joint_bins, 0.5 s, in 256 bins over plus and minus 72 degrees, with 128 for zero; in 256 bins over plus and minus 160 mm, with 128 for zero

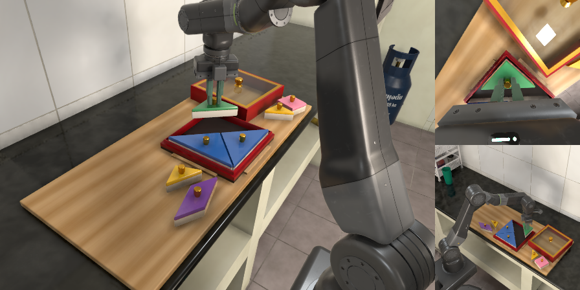R joints 20 39 68 0 73 20, 567 -259 101, 0 0 -100, -65 -76 0, 15. Torso joints 494. Base. Camera 131 382 521, 43 -67 -60, -81 -58 6

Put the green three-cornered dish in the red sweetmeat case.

128 130 131 128 122 128 0 128 128 128 128
